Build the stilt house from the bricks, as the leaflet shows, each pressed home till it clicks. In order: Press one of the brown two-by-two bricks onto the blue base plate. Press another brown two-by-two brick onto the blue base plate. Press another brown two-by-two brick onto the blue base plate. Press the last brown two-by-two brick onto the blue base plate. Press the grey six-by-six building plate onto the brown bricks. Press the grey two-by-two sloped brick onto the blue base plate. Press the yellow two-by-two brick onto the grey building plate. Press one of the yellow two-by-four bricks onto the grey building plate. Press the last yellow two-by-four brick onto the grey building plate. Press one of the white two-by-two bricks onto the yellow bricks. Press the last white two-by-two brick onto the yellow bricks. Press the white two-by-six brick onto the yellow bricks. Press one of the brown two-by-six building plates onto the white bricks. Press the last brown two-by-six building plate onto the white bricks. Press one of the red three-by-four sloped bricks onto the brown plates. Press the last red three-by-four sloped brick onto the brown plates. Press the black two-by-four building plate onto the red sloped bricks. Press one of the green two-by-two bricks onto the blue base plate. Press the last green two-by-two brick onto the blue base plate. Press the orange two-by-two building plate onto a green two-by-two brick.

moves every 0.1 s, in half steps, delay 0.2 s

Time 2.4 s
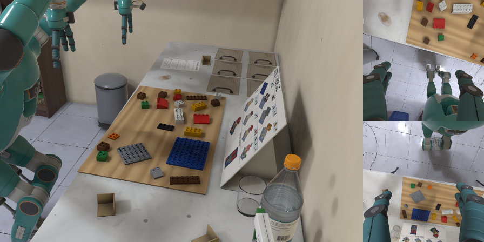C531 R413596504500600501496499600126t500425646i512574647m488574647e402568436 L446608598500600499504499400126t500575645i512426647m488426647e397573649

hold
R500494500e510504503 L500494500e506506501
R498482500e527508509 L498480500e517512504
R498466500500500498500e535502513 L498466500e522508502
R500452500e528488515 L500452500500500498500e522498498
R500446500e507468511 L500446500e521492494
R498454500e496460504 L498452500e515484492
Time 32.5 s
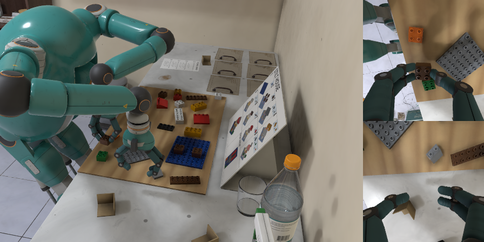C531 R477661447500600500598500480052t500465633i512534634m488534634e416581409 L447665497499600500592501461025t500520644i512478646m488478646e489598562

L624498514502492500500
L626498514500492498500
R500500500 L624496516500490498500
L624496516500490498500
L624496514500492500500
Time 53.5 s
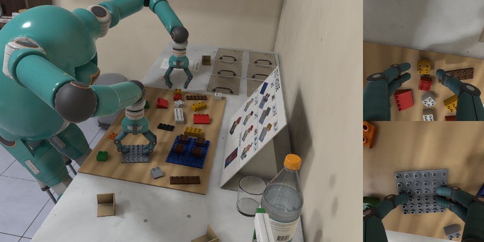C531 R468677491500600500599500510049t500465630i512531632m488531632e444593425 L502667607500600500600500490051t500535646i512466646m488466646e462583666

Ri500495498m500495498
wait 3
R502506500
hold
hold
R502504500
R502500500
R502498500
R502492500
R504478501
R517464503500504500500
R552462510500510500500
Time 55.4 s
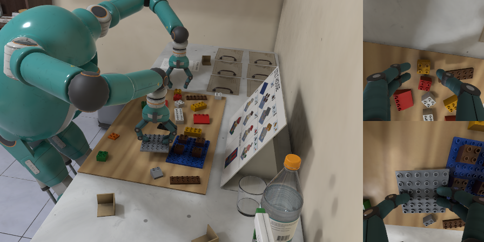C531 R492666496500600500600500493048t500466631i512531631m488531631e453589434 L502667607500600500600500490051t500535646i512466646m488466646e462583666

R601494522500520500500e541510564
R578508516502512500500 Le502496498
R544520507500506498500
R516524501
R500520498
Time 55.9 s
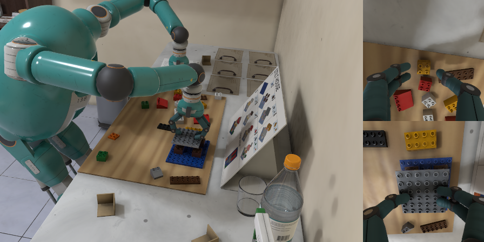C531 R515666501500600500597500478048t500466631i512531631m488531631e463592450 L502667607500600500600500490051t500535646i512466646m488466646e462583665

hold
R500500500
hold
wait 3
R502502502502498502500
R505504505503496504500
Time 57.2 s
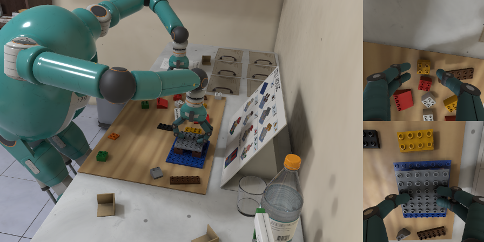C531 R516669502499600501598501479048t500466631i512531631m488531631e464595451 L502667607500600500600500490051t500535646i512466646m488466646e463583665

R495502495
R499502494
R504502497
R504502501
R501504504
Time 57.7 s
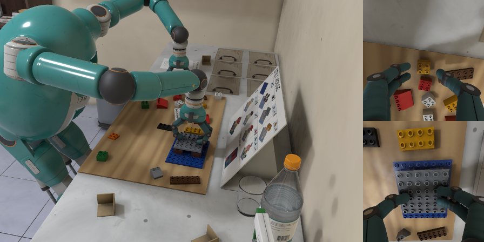C531 R516670501499600501598501479048t500466631i512531631m488531631e464595450 L502667607500600500600500490051t500535646i512466646m488466646e462583665

R499512504t500508497
R498520502
R498530502
R498538502500500500500
R498538500497500492500
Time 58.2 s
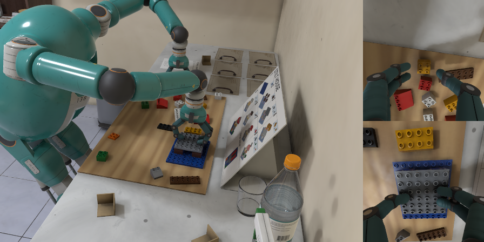C531 R516670501500600501598500479049t500465630i512531630m488531630e464595451 L502667607500600500600500490051t500535646i512466646m488466646e463583665

R496536501495500485500
R496536501496500487500
R498534500499500496500
R502532500502500510500
R502530500503500520500
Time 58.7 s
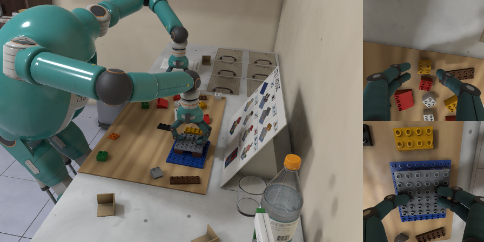C531 R516671501508600500598492480049t500466628i512532630m488532630e462595448 L502667607500600500600500490051t500535646i512466646m488466646e463583665

R500528500504500524500
R500526502504500524500
R498526502503500518500
hold
hold
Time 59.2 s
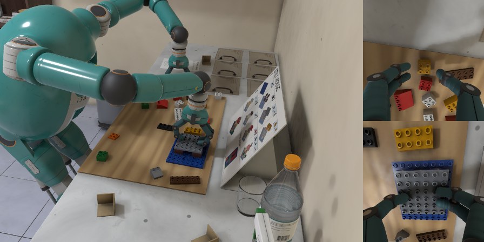C531 R517671501494600502598506479048t500464632i512529628m488529627e465597453 L502667607500600500600500490051t500535646i512466646m488466646e463583665

R494518501t500508498i500498502m500498502
R492510501501500506500t500503500i500499501m500499501
R492506503t500499501i500500501m500500501
R492502503t500498502i500501503m500502503
R492492501500500502500t500496503i500503504m500503504
R494482501499500494500t500498501i500502504e496478490
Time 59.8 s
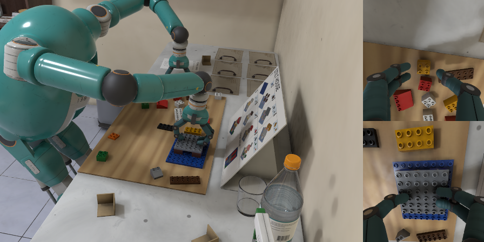C531 R516671501493600502598507480049t500464633i512530628m488529628e465597453 L502667607500600500600500490051t500535646i512466646m488466646e463583665

R498470500498500490500
R500464500499500492500t500501499i500502503m500502503
R498476500499500496500t500502500i500503503m500503504
Rt500502500i500503503
hold
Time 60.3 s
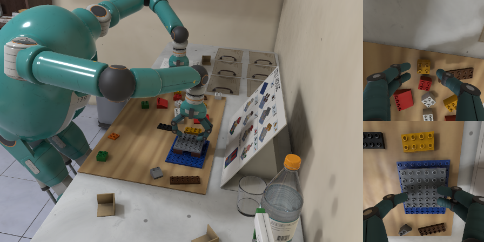C531 R515665501498600501598502480054t500462634i512533633m488534633e463592450 L502667607500600500600500490051t500535646i512466646m488466646e462583665

hold
Rm500501501
Rt500494505i500505504m500505504
Rt500483510i500517510m500517510
Rt500470511i500529511m500528511
Rt500470507i500527508m500527508
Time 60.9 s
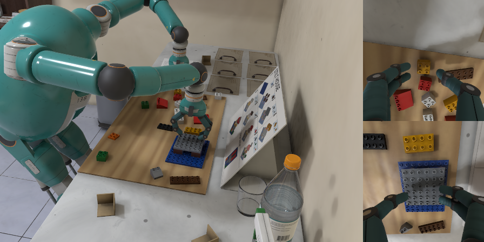C531 R515664501499600501598502479068t500457639i512542640m488542640e463592450 L502667607500600500600500490051t500535646i512466646m488466646e462583665

Ri500522502m500522502
Rt500489499
Rm500505499
hold
R500498498t500504501i500496500m500496500
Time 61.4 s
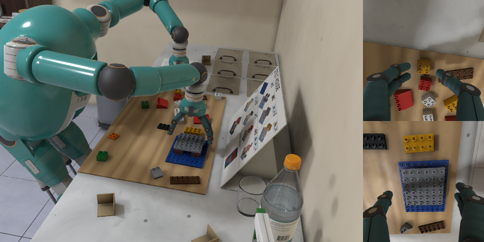C531 R515664501499600501598502479126t500426646i512574647m488574647e463592450 L502667607500600500600500490051t500535646i512466646m488466646e462583665

R497492494t500513500i500488500m500488500
R492484487500498500500
R481484473500492500500t500510499i500490499m500490499
R469488457500486498500t500506499i500490499m500490499
R458496440500480498500t500505500i500489500m500489500
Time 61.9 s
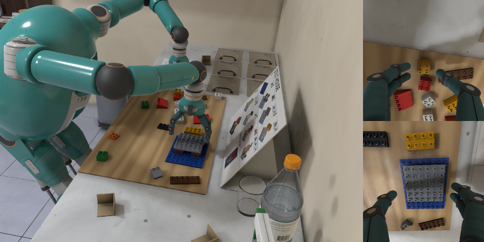C531 R513662498499600501598501482106t500438646i512562647m488561647e461590446 L502667607500600500600500490051t500535646i512466646m488466646e462583665

R452502431500474500500t500505500i500488500m500488500
R449504425500472500500t500506500i500488500m500488500e449488435
R447504426500472500500t500507500i500488500m500488500e443486436
R447504426498472500500t500508500i500488500m500488500e439490439
R450506429498474500500t500509500i500489500m500490500e441492447
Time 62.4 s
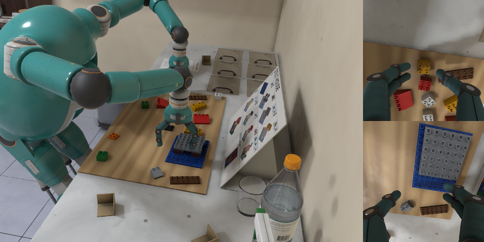C531 R501661480500600501600500505081t500447646i512545647m488544647e448587429 L502667607500600500600500490051t500535646i512466646m488466646e462583665

R455508436500478500500t500509500i500495500m500495500
R463512447500484500500t500509500i500496500m500496500
R473520462500490502500t500509500
R484524476t500501500
R492522489500498500500t500504499i500495499m500495499
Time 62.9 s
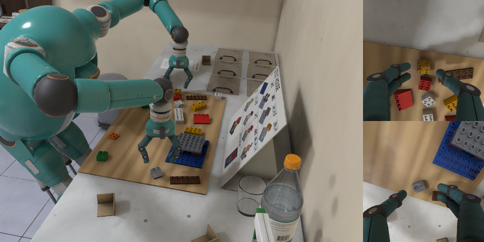C531 R490664465500600500597500523058t500460646i512535647m488535647e435587418 L502667607500600500600500490051t500535646i512466646m488466646e462583665

R498516498t500501500i500499500m500499500
R500510500t500506500i500497500m500497500
Rt500503500i500502500m500502500
hold
Ri500502500m500502500
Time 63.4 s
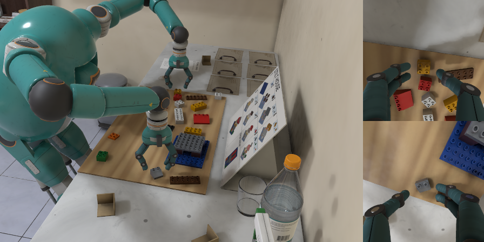C531 R489668463500600501597500524051t500464645i512532646m488532646e434588417 L502667607500600500600500490051t500535646i512466646m488466646e462583665

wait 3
R502520502498502500500t500508500i500492500m500492500
R503536504498504498500t500512500i500488500m500488500
R502534502t500512500i500488500m500488500
R502518500t500502500i500499500m500499500
R500506500t500508498i500494499m500494499
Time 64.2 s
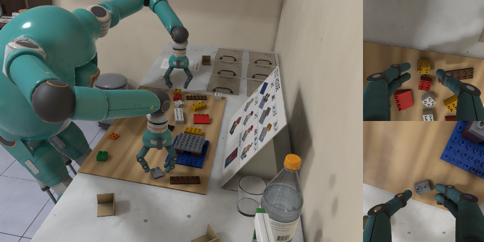C531 R489673464501600499598499522036t500473645i512526646m488526647e435591418 L502667607500600500600500490051t500535646i512466646m488466646e462583665

Rt500503500i500497500m500497500
Rt500504500i500496500m500495500
Rt500503499m500497499
Rt500515494i500489496m500489496
Rt500525488i500480492m500481492
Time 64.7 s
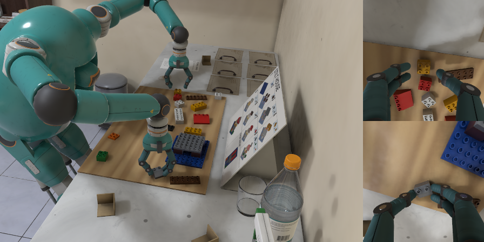C531 R489674464501600499598499522027t500478645i512522647m488522647e435591418 L502667607500600500600500490051t500535646i512466646m488466646e462583665

R500496500t500528487i500477491m500477491
R502490502500502500500t500527487i500477491m500476490
R512476512500510500500
R526464524500522500500t500526488
R545462541500542500500e544486535
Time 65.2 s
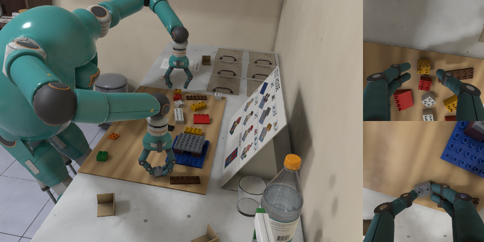C531 R489673464501600499598499521024t500481644i512522646m488522647e436590418 L502667607500600500600500490051t500535646i512466646m488466646e462583665

R557466553500560500500e556486548
R562470559500566500500
R562474559502566502500
R557478553502554500500
R548490545500540500500
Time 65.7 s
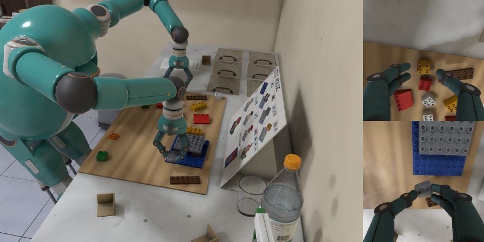C531 R503664477500600500597500474024t500481644i512522646m488522647e450588430 L502667607500600500600500490051t500535646i512466646m488466646e463583665

R531506527500522500500
R512518510
R502516502
R500506500500500498500
hold
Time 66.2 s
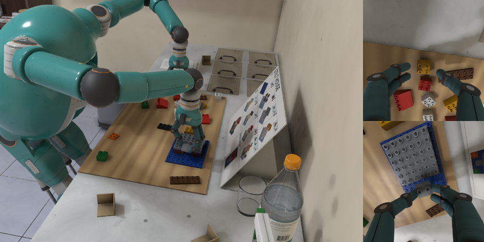C531 R512664485499600500587501451024t500481644i512522646m488522647e456591437 L502667607500600500600500490051t500535646i512466646m488466646e463583665

hold
hold
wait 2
R496504503497498492500
R492510503492496487500
R492520503
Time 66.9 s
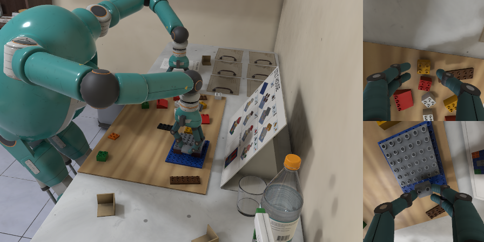C531 R512664485501600500587499451024t500481644i512522646m488522647e455590437 L502667607500600500600500490051t500535646i512466646m488466646e463583665

R498530500
R500532502
R502528502t500525488m500475489e505508505
R502518502
R502508502
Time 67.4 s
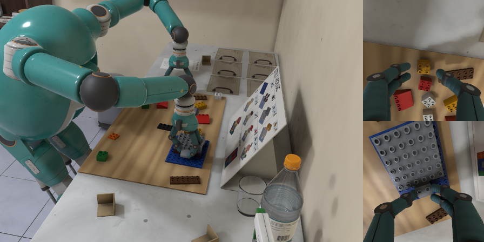C531 R511670485506600496588493453024t500481644i512522646m488522647e456593437 L502667607500600500600500490051t500535646i512466646m488466646e463583665

R498502500
R494504501
R496504501
R502504500
R502510500
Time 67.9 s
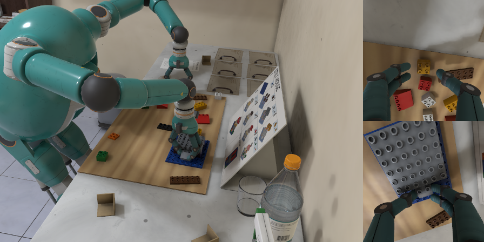C531 R511672486506600497588493453024t500481644i512522646m488522647e456593437 L502667607500600500600500490051t500535646i512466646m488466646e462583665

R500518500
R500522500
R500524500
R500524500t500526488m500476491
hold
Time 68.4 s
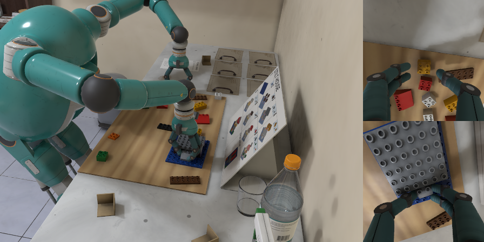C531 R511673486506600497588493453023t500481643i512522646m488522646e456594437 L502667607500600500600500490051t500535646i512466646m488466646e462583665

hold
R500514498t500513495i500488496m500487496
R500504498t500499500i500499500m500499500
R500502500t500498500i500501500m500501500
R502496500t500497500i500502500m500503500
R500468500t500497500i500503500m500505500
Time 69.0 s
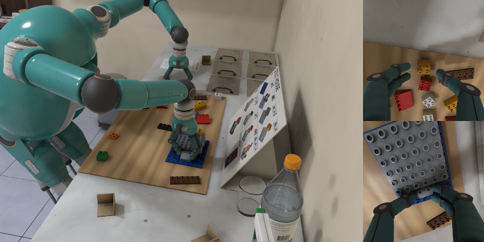C531 R511673486506600497588493453026t500480643i512523646m488522647e456594437 L502667607500600500600500490051t500535646i512466646m488466646e462583665

R506442499500500498500t500493501i500506500m500508500
R533456493497502494500t500492502i500506500
R557490487497504492500t500493502e518496525
R543514491i500502500
R518520497500502498500t500498501
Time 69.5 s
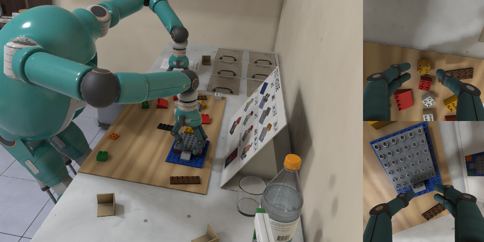C531 R517665484509599495587490452042t500471645i512530647m488530647e457590439 L502667607500600500600500490051t500535646i512466646m488466646e462583665

R500524500t500498500
R498522500
R500524500
R500528498t500497501
Rt500496502
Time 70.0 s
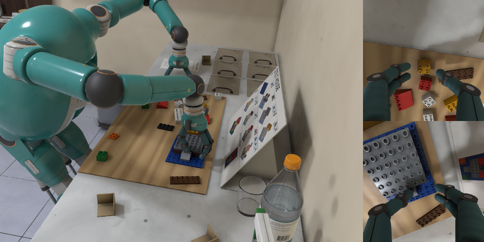C531 R519668484510599495586489451042t500471644i512530647m488531647e458592441 L502667607500600500600500490051t500535646i512466646m488466646e462583665

R502526498
Rt500495503
Rt500494504
Rt500493504
hold
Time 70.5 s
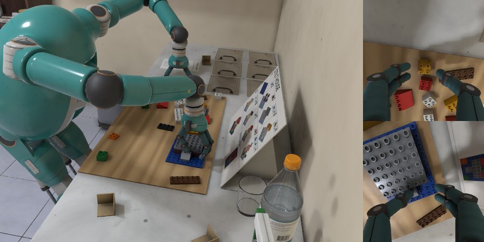C531 R519669484509600496587490451042t500471644i512530647m488531647e458593441 L502667607500600500600500490051t500535646i512466646m488466646e463583665

R502524498t500492504 L504504499t500496500i500504501m500504501
R502510498 L504522497t500488500i500511501m500511501
R502494498t500491503 L502538498498500500500t500488500i500511500m500511500
R500486498 L502532498t500488500i500512500m500512500
R498480500 L500518500498500500500t500492498i500507498m500506498
R490472502500498498500t500498500 Lt500483494i500514496m500514496
